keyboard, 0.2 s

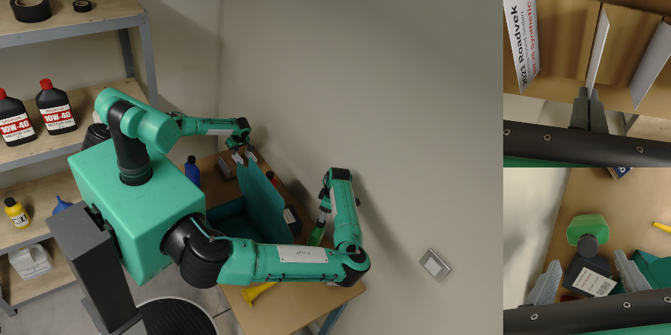R 384 1151 879, 0 100 1, -49 1 -87, 68. L 17 1315 1363, -13 97 19, -85 -1 -52, 0. Base. Camera 1406, 6 72 69, 100 -8 0

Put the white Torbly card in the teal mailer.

R> a1 L> a13 r37 s20 k3 q6 x1
